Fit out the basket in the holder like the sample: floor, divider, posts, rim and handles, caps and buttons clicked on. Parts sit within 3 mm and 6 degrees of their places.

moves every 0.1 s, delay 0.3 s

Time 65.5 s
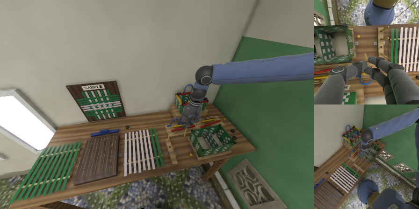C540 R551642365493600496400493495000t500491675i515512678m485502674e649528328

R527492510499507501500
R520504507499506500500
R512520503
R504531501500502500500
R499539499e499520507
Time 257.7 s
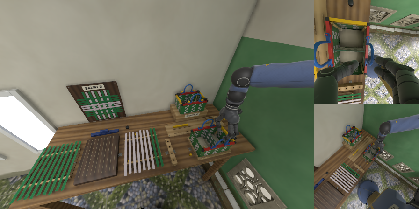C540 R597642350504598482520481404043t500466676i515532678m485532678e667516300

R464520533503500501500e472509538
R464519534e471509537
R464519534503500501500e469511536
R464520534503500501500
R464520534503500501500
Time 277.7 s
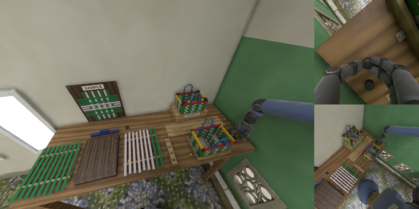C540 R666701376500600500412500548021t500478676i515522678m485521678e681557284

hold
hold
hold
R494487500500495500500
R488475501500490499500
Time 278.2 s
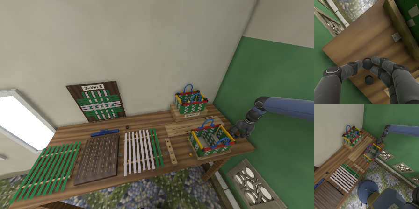C540 R666696376500600500412500548021t500478676i515522678m485521678e682556282

R481468502500485499500
R477467502500482500500e497488505
R475469502499480500500e496488508
R475471503499480500500e495488510
R476473503499480500500
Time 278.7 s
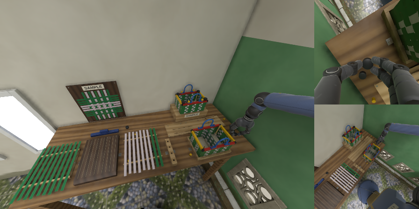C540 R659685377500600501404500529021t500478676i515522678m485521678e682551282

R476473503500480500500
R476474502500480500500
R477474502500481500500
R476474502499481500500
R476473503499480500500e493487512
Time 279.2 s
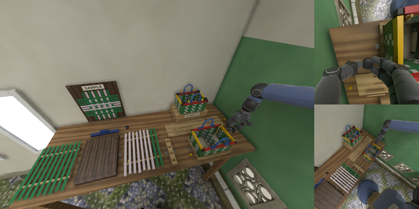C540 R647672378501600501400501493021t500478676i515522678m485521678e681545284

R474474503499480500500e493486512
R473474503500480499500e494488510
R471478503500481500500e492490513
R470484503500482500500
R475499502499484500500
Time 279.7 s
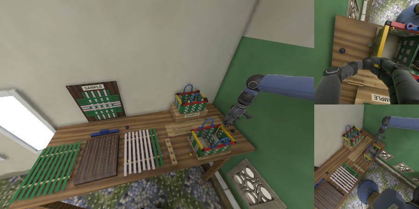C540 R635659380501600501409501458021t500478676i515522678m485521678e678539288

R482512502500487500500
R490518501500491500500
R496516499500495500500
R499508498500497500500
hold
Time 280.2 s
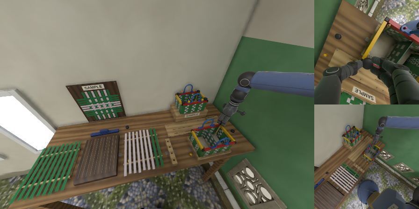C540 R624660382502600500423502436021t500478676i515522678m485521678e675537295

hold
hold
hold
hold
R499499500
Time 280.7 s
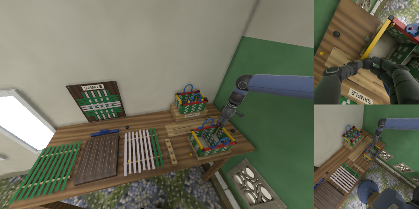C540 R624663382502600500425501434021t500478676i515522678m485521678e675538295

R500499500
R500500499
R500501499
R499501499
R499500499
R499501499
R499501499
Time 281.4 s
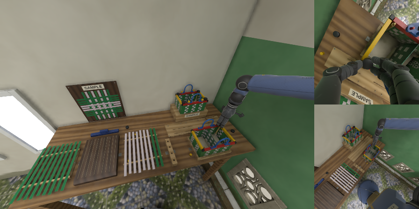C540 R625663382501600500425501434021t500478676i515522678m485521678e675539296

R499502499
R498502499
hold
hold
hold
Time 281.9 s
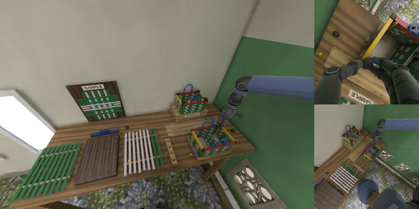C540 R625665382502600500425501434021t500478676i515522678m485521678e675540296

hold
Rt500506498i500495498m500495498
Rt500499500i500499500m500499500
Rt500498500i500502500m500502500
Rt500498500i500503500m500503500
Rt500497500i500504500m500504500
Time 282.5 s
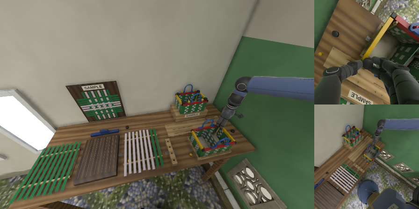C540 R625666382502600500425501434022t500477676i515522678m485522678e675540296

hold
Rm500503500
Rt500499500
Rt500499500m500501500
hold
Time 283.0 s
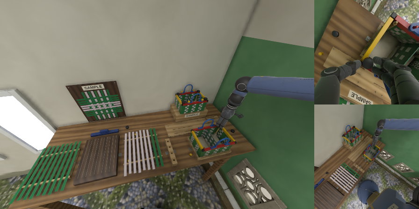C540 R625666382502600500425501434030t500473677i515526678m485526678e675540296

R499494499
R499485498e501494497
R495482495500500501500e502493495
R488487489
R484496486500500501500
R486501488
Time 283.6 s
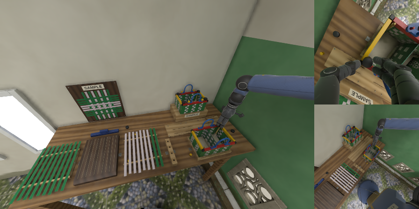C540 R624662382501600501425501434032t500472677i515527678m485527678e675539295

R491504492
R495505496
R498506498
R499506499
R500507498
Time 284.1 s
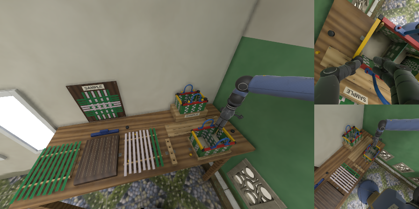C540 R619662377500600501425501434032t500472677i515527678m485527678e676538294

R500510498t500498501
R500510498t500497502
Rt500495503
R500507497t500494503
R500502497t500493504
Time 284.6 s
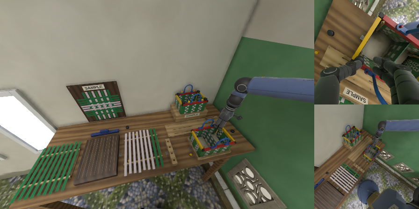C540 R619664378501600502425502434028t500476675i515527678m485527678e676540295

R500498498t500492504
R499494498t500493503
R499494498
hold
Rt500502499
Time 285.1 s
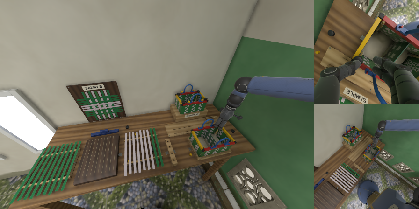C540 R619663377501600501425501434034t500470678i515527678m485527678e676539294

Rt500504498
hold
R499499499
R499501499
R499502499
